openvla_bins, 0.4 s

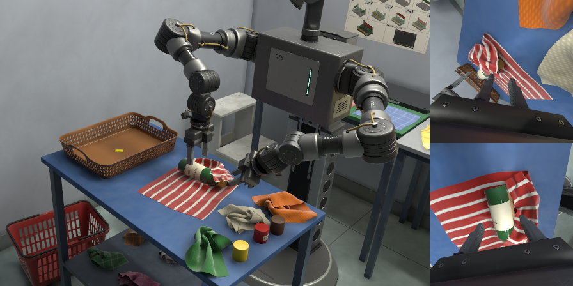R -61 51 1739, -7 88 47, 59 -34 73, 76. L 65 118 1639, -58 34 74, -23 80 -56, 32. Base. Camera 947, 7 -88 -47

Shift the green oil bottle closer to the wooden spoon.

131 131 127 128 128 128 176 118 130 134 158 110 88 73 128 128 128
